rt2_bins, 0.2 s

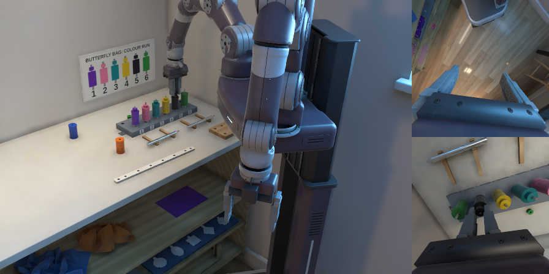R 205 -633 914, 1 0 -100, 88 48 0, 20. L 182 402 1039, 0 -1 -100, -87 50 0, 94. Base. Camera 471 1184 1704, -19 -85 -48, -98 20 4

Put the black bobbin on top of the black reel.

0 128 128 122 128 128 128 223 128 128 128 128 128 128 0 128 128 128
